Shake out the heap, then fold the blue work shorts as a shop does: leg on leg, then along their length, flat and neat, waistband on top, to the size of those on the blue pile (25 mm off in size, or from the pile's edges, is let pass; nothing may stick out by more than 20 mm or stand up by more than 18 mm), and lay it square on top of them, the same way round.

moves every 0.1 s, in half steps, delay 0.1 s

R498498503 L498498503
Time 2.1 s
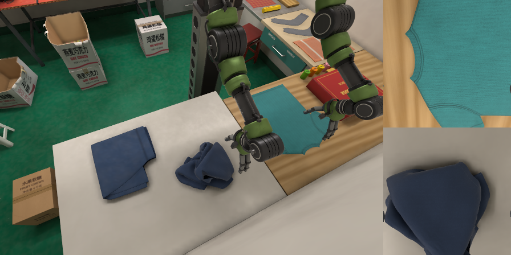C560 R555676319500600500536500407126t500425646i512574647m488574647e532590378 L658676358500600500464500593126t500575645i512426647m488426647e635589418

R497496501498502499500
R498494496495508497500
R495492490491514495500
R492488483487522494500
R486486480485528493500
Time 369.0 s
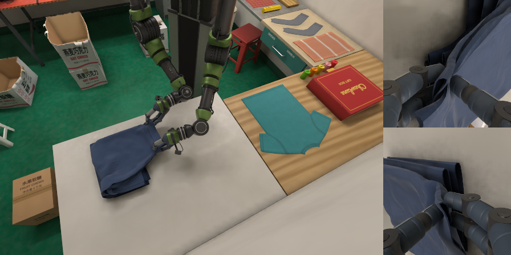C560 R456702370439566457561574528000t500490646i512505647m488506647e454628452 L469703335431571484435430471001t500510647i512491648m488491648e535631421

Li500508499m500509499
L501498503t500491496i500507497m500508497
Lt500477489i500515492m500516492
Lt500467481i500523487m500523486
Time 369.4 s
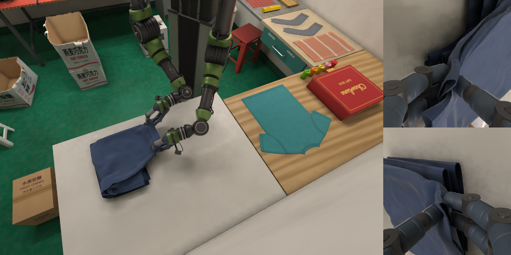C560 R456702370439566457561574528000t500490646i512505647m488506647e454628452 L469703335431571484435430471000t500511647i512493648m488493648e535631421

Lt500465478i500526485m500527484
Lt500466478
Li500526485
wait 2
L499498502498500503500t500469481i500524487m500524487
L497496501496500507500t500481489i500514492m500514492
L497494501495500511500t500499498i500498498m500498498
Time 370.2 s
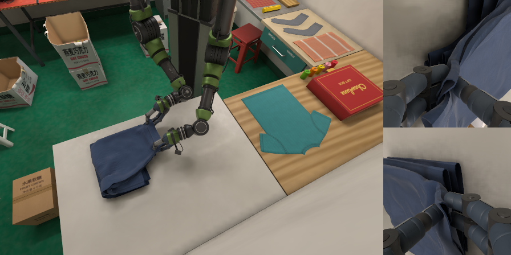C560 R456702370439566457561574528000t500490646i512505647m488506647e454628452 L469703335431570484435429471000t500509646i512493648m488494648e535631421

L497494501494500513500t500501499i500498499m500498499
L497492501493500515500t500510499i500489499m500490499
L498494503492500516500t500506500i500494500m500495499
L499494502492500516500t500512500i500488500m500488499
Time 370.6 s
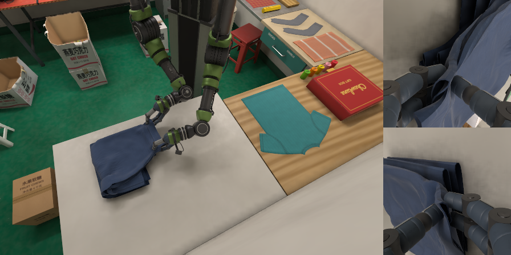C560 R456702370439566457561574528000t500490646i512505647m488506647e454628452 L468702334426564481441424473009t500514645i512488646m488488647e535631419

L499494502492500516500t500504500i500495500m500495500
L499494502492500516500t500506500i500494500m500493500
L499494502492500516500t500504500i500496500
L498494503494500513500t500505500i500495500m500495500
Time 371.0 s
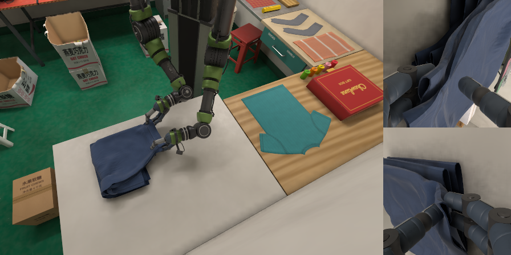C560 R456702370439566457561574528000t500490646i512505647m488506647e454628452 L468701334420556479449417477024t500521645i512480646m488479646e534631417

L495492504497500510500t500504500i500496500
L493492508496500507500t500505500i500495500m500495500
L489494510497500505500t500504500i500496500
L489496514498500503500t500504500i500496500m500496500
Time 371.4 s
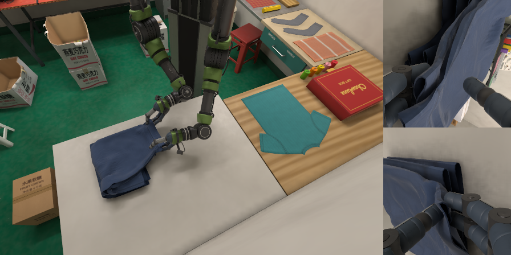C560 R456702370439566457561574528000t500490646i512505647m488506647e454628452 L467700335417551477454414479035t500527645i512474646m488474646e534631416

L488496516t500502500
L489496514
L492496514i500501500
L494498510t500495499i500504499m500504499
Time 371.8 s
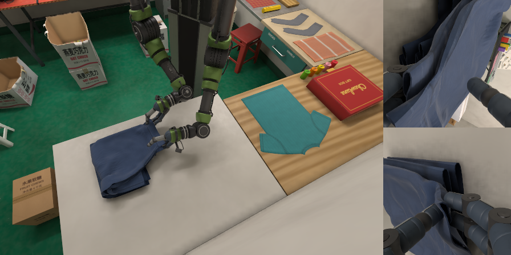C560 R456702370439566457561574528000t500490646i512505647m488506647e454628452 L465699337416550477454413479041t500529645i512471647m488471646e534631418

L498500511t500497500i500503500m500503500
L500502507501500498500t500496500i500504500m500504500
L501502505502500497500t500496501i500504501m500504501
L502502504501500494500t500496500i500504500m500504500
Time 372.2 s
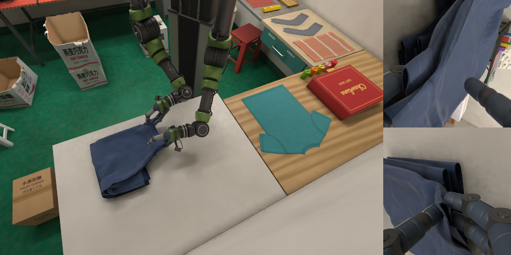C560 R456702370439566457561574528000t500490646i512505647m488506647e454628452 L465699338416550477454414479034t500526645i512475646m488474646e535631418

L502502504503500490500t500495500i500505500m500505500
L501504503506500487500t500495500i500505500m500505500
L501504503507500485500t500495500i500505500m500505500
L499506502508500484500t500495500i500505500m500505500
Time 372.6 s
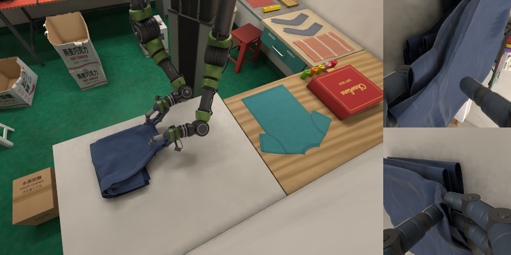C560 R456702370439566457561574528000t500490646i512505647m488506647e454628452 L465700338419555479449417477023t500520646i512480647m488479647e535631420

L499504502507500481500t500495500i500505500m500505500
L501504503507500481500t500496500i500505500m500505500
L502502501508500484500t500499500i500501500m500501500
L502502501505500489500t500493497i500506498m500506498
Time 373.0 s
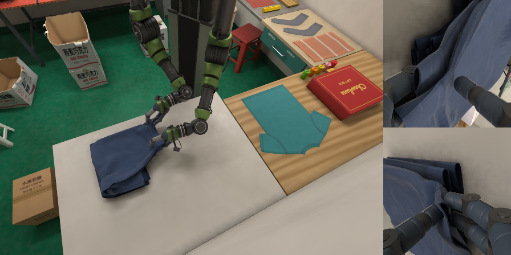C560 R456702370439566457561574528000t500490646i512505647m488506647e454628452 L465702338426564481441424474012t500515646i512485647m488485647e536631422

Lt500487494i500510496m500510496
Lt500486494i500511496m500511496
L501498503t500488494i500510496m500510496
Lt500481489i500516493m500516493
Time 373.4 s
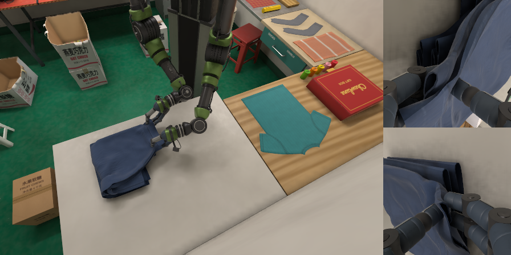C560 R456702370439566457561574528000t500490646i512505647m488506647e454628452 L466702338428567483438426472001t500508643i512491645m488490645e536631423

Lt500477486i500518491m500519491
Li500518491
Li500518491
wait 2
R502498504
R506498506i500476486m500474485
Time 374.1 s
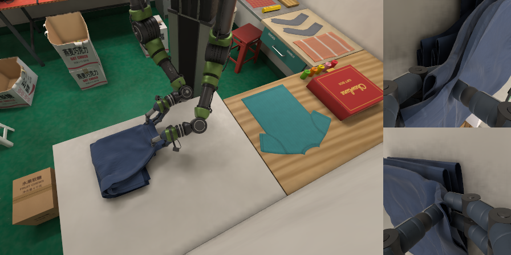C560 R456702370439566457561574528000t500490646i512505647m488506647e454628452 L466702338428567482438426472000t500507642i512492644m488491644e536631423

R508498507499502502500t500525485i500482490m500480489
R509496508498502503500t500511494i500495496m500493495
R506496506497500505500t500497499i500507499m500506499
R504498505497500505500t500499500i500505500m500504500
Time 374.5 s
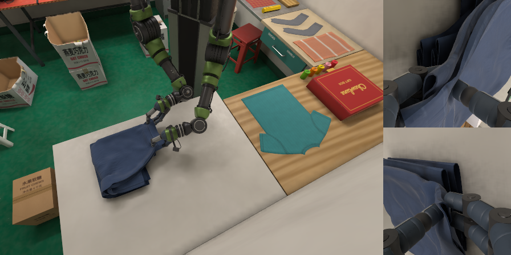C560 R457701371438565457560575527000t500490646i512507647m488507647e455627451 L466702338428567482438426472000t500507642i512492644m488491644e536631423

R501500503499500506500t500492500i500510500m500510500
R499502502499500506500t500494500m500507500
R497506501499500506500t500491500i500508500m500509500
R497508501497500505500t500496500i500503500m500503500
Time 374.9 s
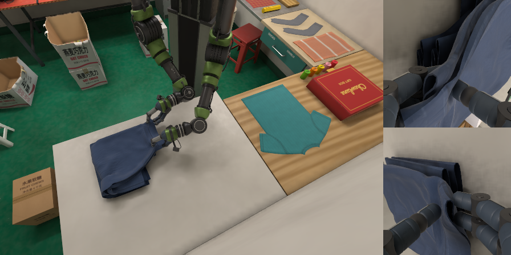C560 R457702371436563456558577526016t500483645i512516646m488516647e457626449 L466702338428567482438426472000t500507642i512492644m488491644e536631423

R496510500t500495500i500505500m500505500
R495512501i500504500
R493512500t500495500i500506500m500505500
R493512500i500504500
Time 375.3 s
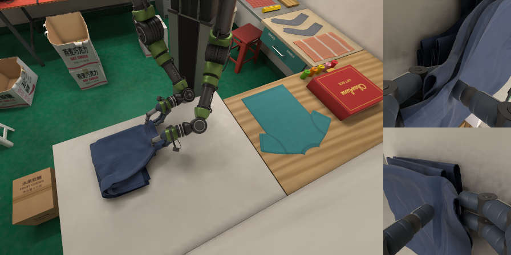C560 R456703371435561455556579525027t500478645i512521646m488521647e459625447 L466702338428567482438426472000t500507642i512492644m488491644e536631423

R491512499t500495500i500505500m500505500
R491510499
R489506495t500494500i500505500m500506500
R483502494t500497500m500504500
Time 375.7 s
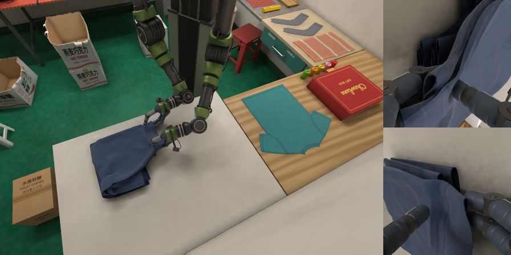C560 R455706370435561455556579525037t500472646i512526647m488526647e460625445 L466702338428567482438426472000t500507642i512492644m488491644e536631423

R477498491t500495500i500506500m500506500
R473494491i500504500m500504500
R473492491t500495500i500505500m500505500
R475492492
